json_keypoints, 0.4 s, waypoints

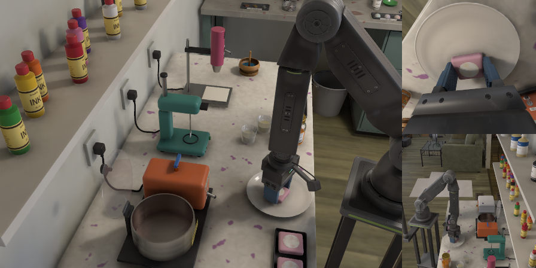R 255 -26 21, 0 0 -100, 21 98 0, 54. Camera 111 737 805, 34 -70 -62, -90 -44 0
{"arm": {"points": [255.0, -26.4, 140.9, 247.3, -62.4, 20.9, 262.6, 9.6, 20.9]}}

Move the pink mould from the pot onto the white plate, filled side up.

{"arm": {"points": [255.4, -26.3, 142.4, 245.1, -74.0, 22.4, 265.4, 21.4, 22.4]}}
